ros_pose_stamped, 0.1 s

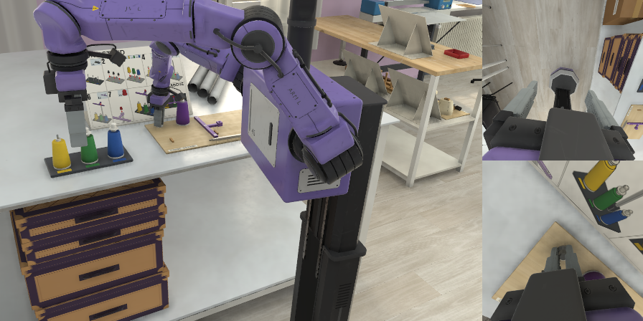R 274 -733 905, 8 -4 -100, -48 -88 0, 15. L 555 114 1288, 0 0 -100, 0 -100 0, 94. Base. Camera 532 1013 1689, -29 -83 -48, -95 31 4
right_pose: {position: {x: 0.2740, y: -0.7327, z: 0.9047}, orientation: {x: 0.967, y: -0.250, z: 0.044, w: 0.010}}
right_gripper: {position: 0.0150}
left_pose: {position: {x: 0.5550, y: 0.1143, z: 1.2877}, orientation: {x: -1.000, y: 0.000, z: 0.000, w: 0.000}}
left_gripper: {position: 0.0940}
base: {forward: 0.0000, left: 0.0000, turn_left: 0.000}

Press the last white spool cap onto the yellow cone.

right_pose: {position: {x: 0.2739, y: -0.7327, z: 0.9048}, orientation: {x: 0.967, y: -0.250, z: 0.045, w: 0.011}}
right_gripper: {position: 0.0000}
left_pose: {position: {x: 0.5549, y: 0.1145, z: 1.2877}, orientation: {x: -1.000, y: 0.000, z: 0.000, w: 0.000}}
